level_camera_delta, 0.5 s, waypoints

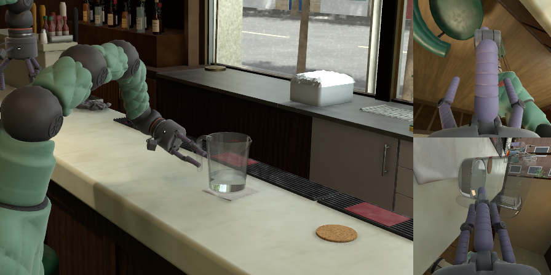R -13 509 1702, 77 38 -52, 55 -80 24, 32. L -502 324 1719, 0 100 0, 99 0 12, 102. Camera 625, 0 26 97, 100 -1 0

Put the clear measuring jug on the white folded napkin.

R509524564500486499480 L500500500500500500500
